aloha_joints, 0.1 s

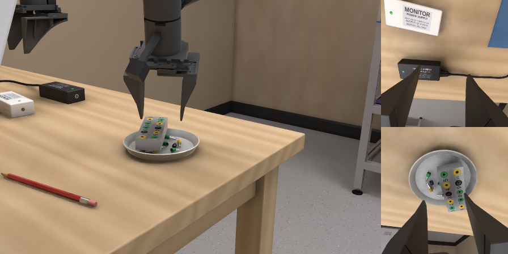R joints 19 26 85 56 83 -23, 435 -165 64, 17 18 -97, -69 72 2, 62. L joints 0 25 74 82 90 2, 397 296 122, -1 -1 -100, -3 100 -1, 75. Camera 12 -689 264, 65 69 -32, 73 -68 1
[0.005, 0.439, 1.283, 1.430, 1.565, 0.036, 1.00, 0.340, 0.447, 1.488, 0.986, 1.457, -0.406, 0.82]

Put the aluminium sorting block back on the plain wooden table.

[0.005, 0.439, 1.283, 1.430, 1.565, 0.036, 1.00, 0.376, 0.438, 1.501, 0.981, 1.464, -0.372, 0.82]
